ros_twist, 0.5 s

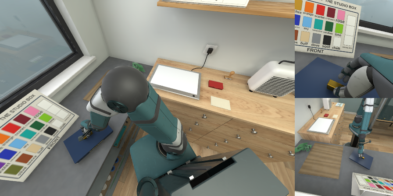R 324 438 70, -18 42 -89, 92 40 0, 22, tips 15 27 125, 22 63 126, 4 64 125. Base. Camera 8 146 710, 54 -22 -81, -37 -93 0

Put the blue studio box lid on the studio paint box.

twist: {linear: {x: 0.001, y: 0.000, z: 0.151}, angular: {x: 0.00, y: 0.00, z: 0.00}}
gripper: {position: 0.051}
thumb: {thumb_x: 0.000, thumb_y: -0.011, thumb_z: -0.001}
index: {index_x: 0.000, index_y: 0.017, index_z: -0.001}
middle: {middle_x: 0.000, middle_y: 0.016, middle_z: 0.000}
cmd_vel: {linear: {x: 0.000, y: 0.000}, angular: {z: 0.000}}
